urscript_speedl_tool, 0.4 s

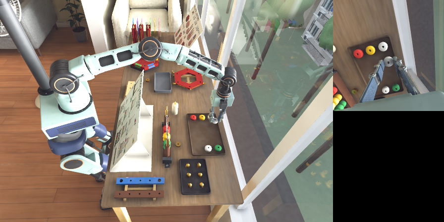R 278 854 698, 0 100 0, 100 0 3, 33. Base. Camera 921, 2 75 66, 100 -2 0

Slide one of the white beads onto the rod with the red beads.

speedl(in_tool([-0.033, -0.121, -0.180, 0.00, 0.00, 0.00]), a=5)
rq_move(205)
set_base([0.000, 0.000, 0.000])
